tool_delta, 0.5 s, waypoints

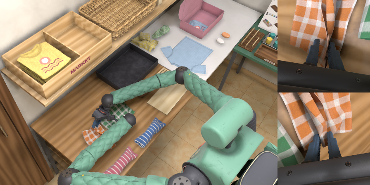R -224 1637 968, -43 82 -39, -61 -58 -54, 16. L -127 1641 875, -58 79 -18, 59 57 57, 19. Base. Camera 2474, 3 80 61, 100 -4 0

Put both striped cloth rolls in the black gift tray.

R501503489501500500516 L501497489498500499510 B500500500
